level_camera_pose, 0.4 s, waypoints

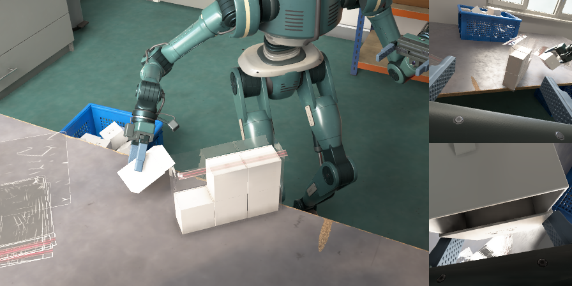R -244 993 1167, -19 69 -69, 36 -61 -71, 89. L 475 786 1328, -73 7 -68, -68 4 73, 110. Camera 1104, -2 62 79, 100 3 0
R439748542481569431536439429089 L619696582427507432432504573110

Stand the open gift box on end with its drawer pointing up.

R441749542493571430461433437087
